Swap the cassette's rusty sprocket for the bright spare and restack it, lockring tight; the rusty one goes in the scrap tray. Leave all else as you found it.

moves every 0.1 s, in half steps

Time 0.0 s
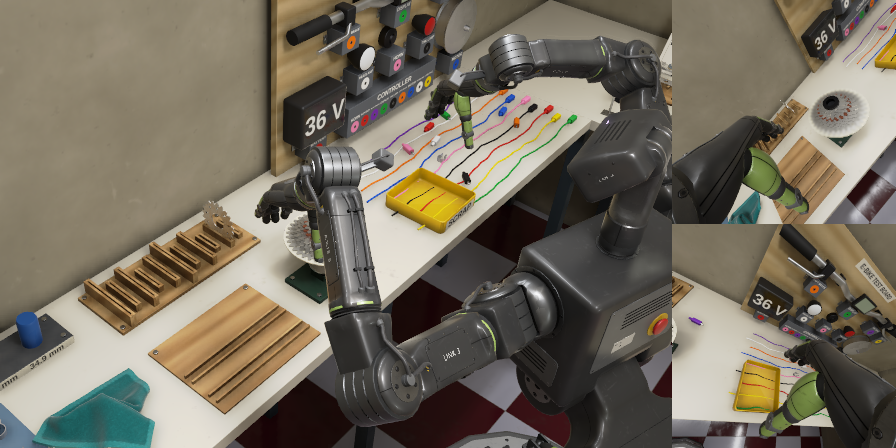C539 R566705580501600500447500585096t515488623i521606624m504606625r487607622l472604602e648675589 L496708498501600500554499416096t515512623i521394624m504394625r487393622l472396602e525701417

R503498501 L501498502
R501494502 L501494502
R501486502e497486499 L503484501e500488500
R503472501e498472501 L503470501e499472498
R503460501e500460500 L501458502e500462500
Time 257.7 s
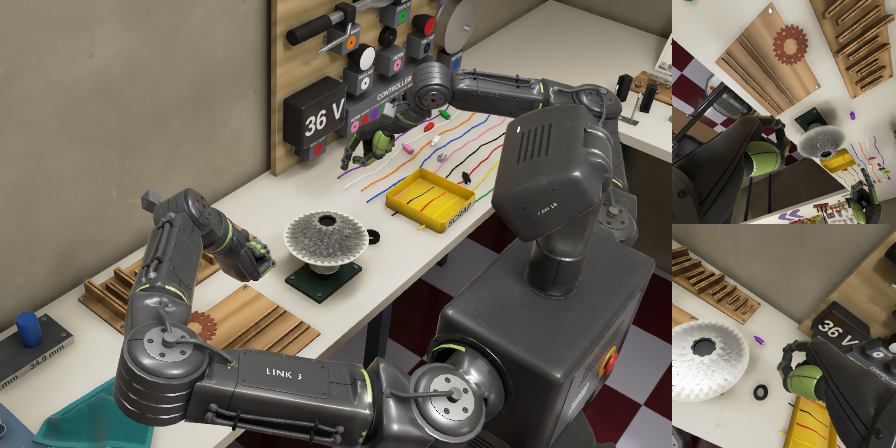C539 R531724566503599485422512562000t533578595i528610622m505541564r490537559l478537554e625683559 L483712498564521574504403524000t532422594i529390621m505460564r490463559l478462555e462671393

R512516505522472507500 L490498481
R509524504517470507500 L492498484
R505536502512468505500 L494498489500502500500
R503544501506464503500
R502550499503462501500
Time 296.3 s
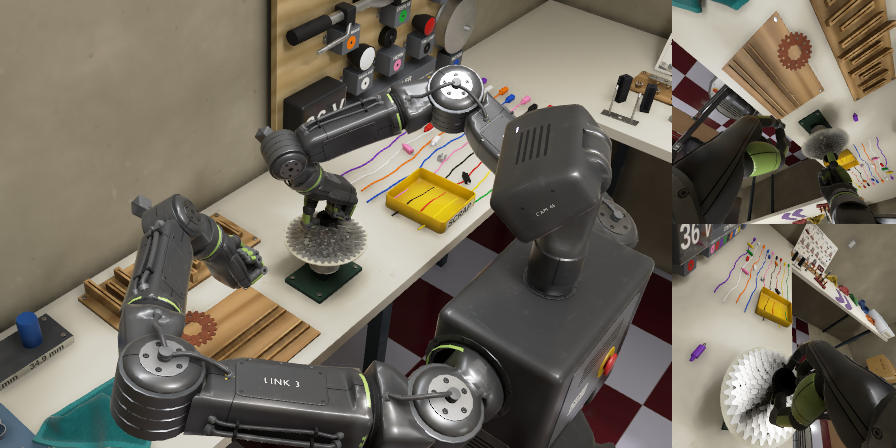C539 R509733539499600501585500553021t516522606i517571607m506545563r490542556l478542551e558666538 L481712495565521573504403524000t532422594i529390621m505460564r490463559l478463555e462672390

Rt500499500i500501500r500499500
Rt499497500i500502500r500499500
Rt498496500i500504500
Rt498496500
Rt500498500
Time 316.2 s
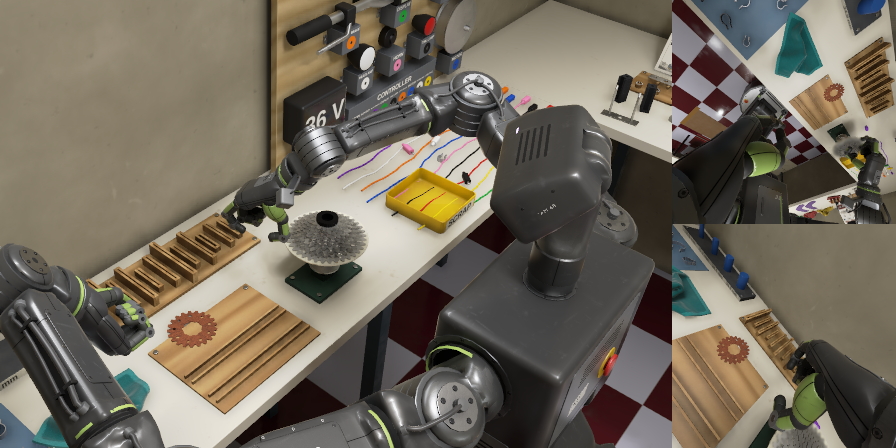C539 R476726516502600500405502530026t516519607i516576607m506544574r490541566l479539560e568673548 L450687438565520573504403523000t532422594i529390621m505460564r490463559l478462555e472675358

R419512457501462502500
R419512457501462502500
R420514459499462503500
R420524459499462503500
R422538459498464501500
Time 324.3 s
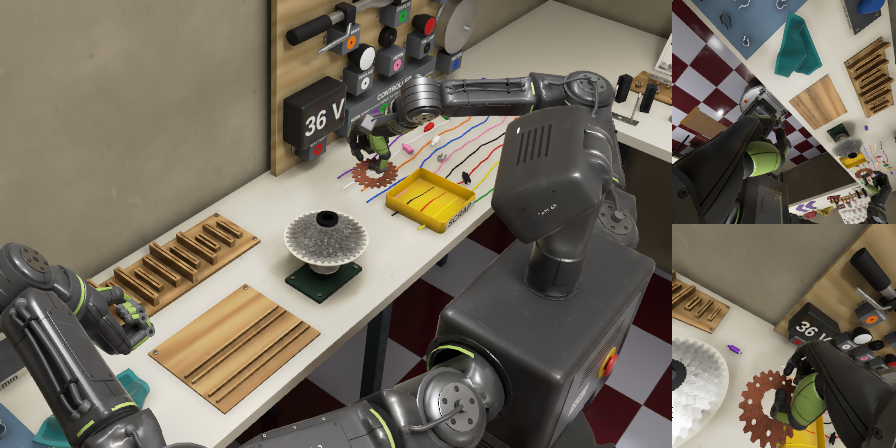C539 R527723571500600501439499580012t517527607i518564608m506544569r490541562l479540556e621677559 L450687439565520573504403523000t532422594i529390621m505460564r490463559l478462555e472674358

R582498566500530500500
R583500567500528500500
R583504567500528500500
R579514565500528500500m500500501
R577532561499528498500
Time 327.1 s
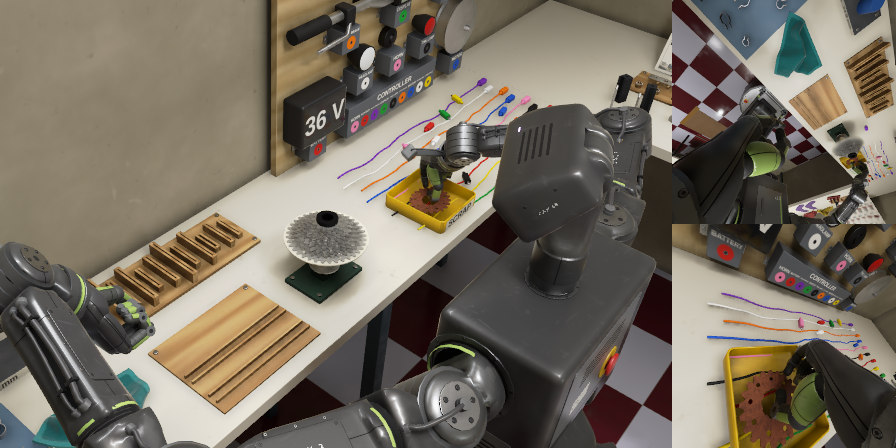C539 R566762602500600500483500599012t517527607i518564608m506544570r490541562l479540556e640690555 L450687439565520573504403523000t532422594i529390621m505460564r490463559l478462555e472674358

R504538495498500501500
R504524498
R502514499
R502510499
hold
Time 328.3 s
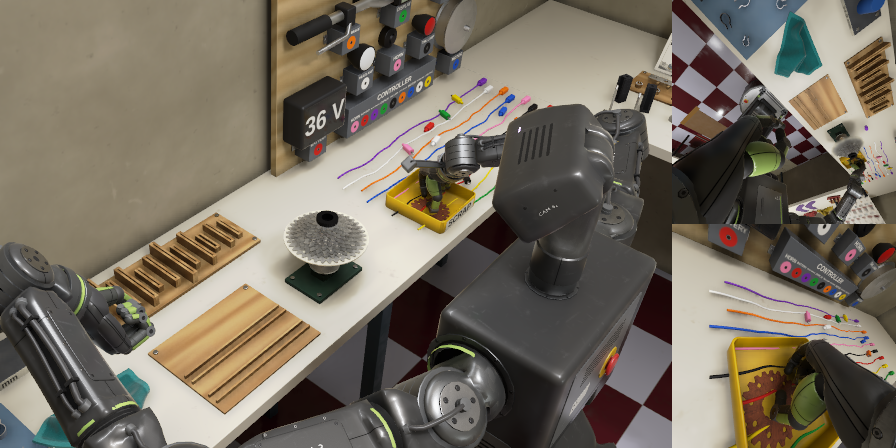C539 R566768601499600500483500598016t517524607i518567607m506544570r490541562l479540556e639692555 L450687439565520573504403523000t532422594i529390621m505460564r490463559l478462555e472674358

Rt497489500i498514500m500500503r500500502l500500502
Rt497489500i498512500r500500502
Rt498493499m500500503r500500502l500500502
Rt500497500r500500502l500499502
Rt502506499i501493499m500499500r500500501l501500500
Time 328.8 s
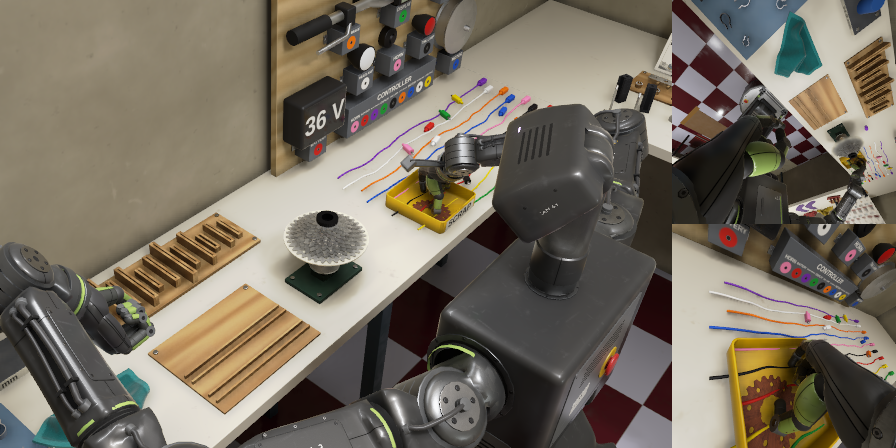C539 R566768602499600499483500599032t514515607i516581607m506544574r490541565l478539559e639692555 L450687439565520573504403523000t532422594i529390621m505460564r490463559l478462555e472674358

Rt503513497i502486496m500500497r500500498l501500498
Rt503519495i503482494r500500497
R502500499t500497501i499503502m500500502r500500502l500500501
Rr500500502
Rr500500502
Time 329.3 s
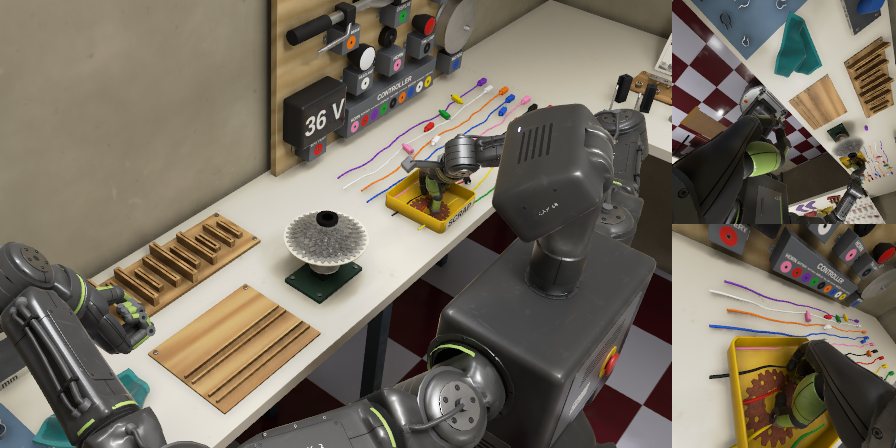C539 R566768601500600500483500598023t516520606i517573607m506543574r490541565l479539559e639692555 L450687439565520573504403523000t532422594i529390621m505460564r490463559l478462555e472674358

Rt500494500i499505501l500500501
R502492499t499496500
R502482499t500497500
R503460501t501500500
R504440498t501502500i500499500
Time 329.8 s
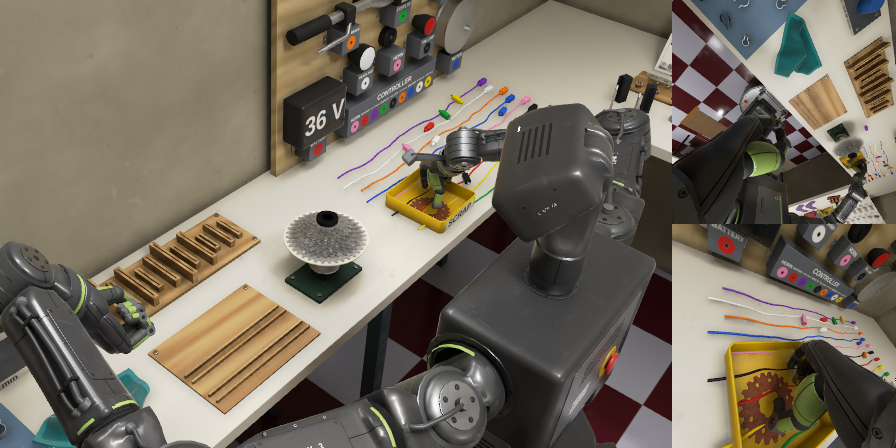C539 R566762602500600499483500599029t516516607i516577608m506543575r490541566l478539560e640691555 L450687439565520573504403523000t532422594i529390621m505460564r490463559l478462555e472674358

R508420494
R512408489
R524406481
R534410473
R538414469502500499500
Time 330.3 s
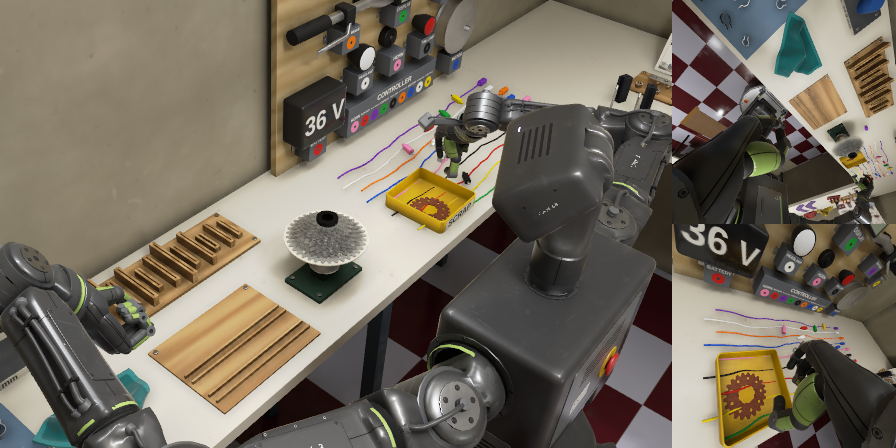C539 R572738597499600500483500599027t516518607i516576608m506543575r490541566l478539560e649689550 L450687439565520573504403523000t532422594i529390621m505460564r490463559l478462555e472674358

R538420469
R532436474
R522454482
R511476492
hold
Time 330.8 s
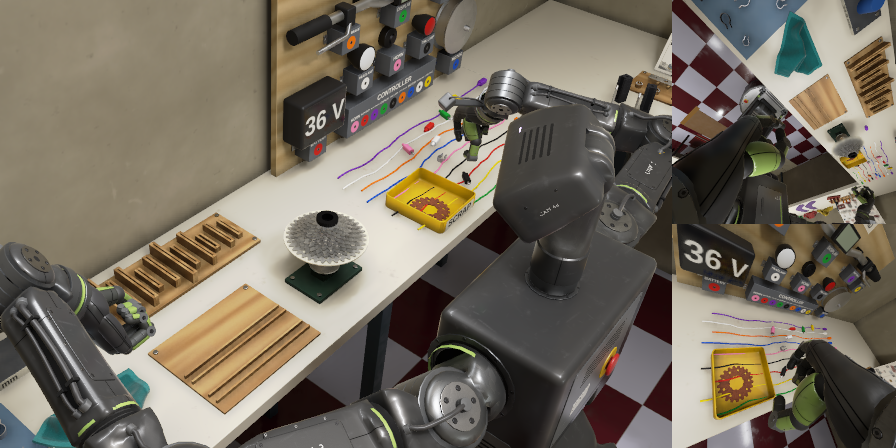C539 R577726592499600500483500598027t516518607i516576608m506543575r490541566l478539560e656689546 L450687439565520573504403523000t532422594i529390621m505460564r490463559l478462555e472674358

R500498500
hold
hold
hold
hold
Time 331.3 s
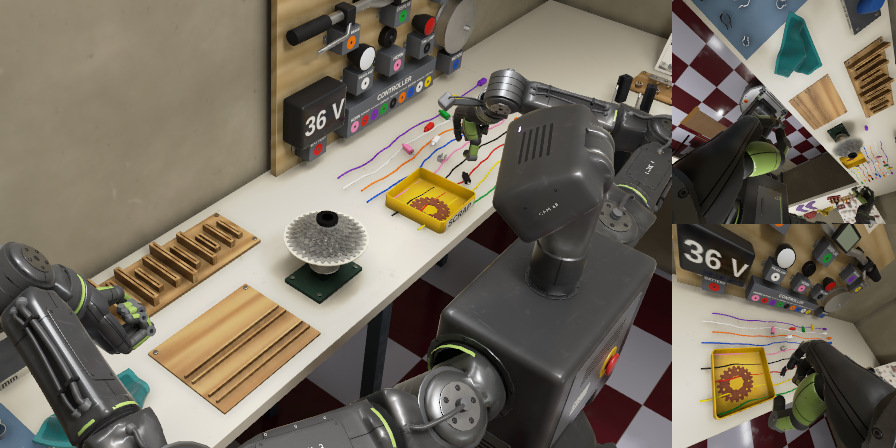C539 R577726592500600500483500598027t516518607i516576608m506543575r490541566l478539560e655689546 L450687439565520573504403523000t532422594i529390621m505460564r490463559l478462555e472674358

hold
hold
hold
hold
hold
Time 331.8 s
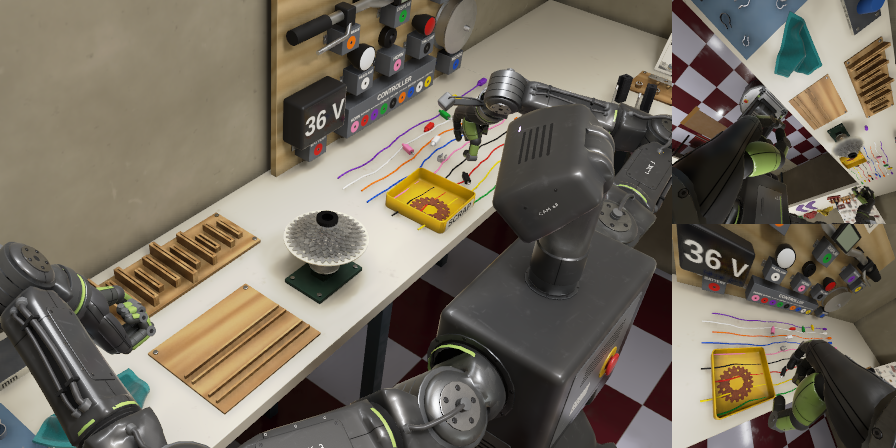C539 R577726592500600500483500598027t516518607i516576608m506543575r490541566l478539560e655689546 L450687439565520573504403523000t532422594i529390621m505460564r490463559l478462555e472674358

done
